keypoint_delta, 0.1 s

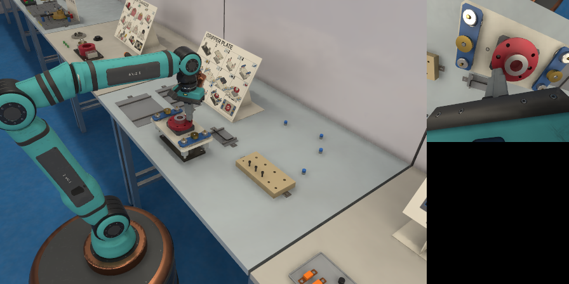R -95 709 1121, 0 100 0, -92 0 38, 0. Base. Camera 1700, 0 59 80, 100 1 0

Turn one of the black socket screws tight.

R500500500501500514499500488 B500500500
